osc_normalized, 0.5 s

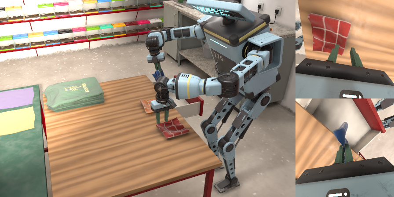R 432 -255 912, -17 11 -98, -82 53 20, 5. L 615 217 860, 0 0 -100, 100 3 0, 36. Base. Camera 1106 1312 1693, -30 -81 -50, -93 36 -2

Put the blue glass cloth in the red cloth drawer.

[-0.179, 0.053, -0.014, 0.035, 0.019, -0.361, 0.93, 0.000, 0.000, 0.000, 0.000, 0.000, 0.000, 0.34, 0.000, 0.000, 0.000]
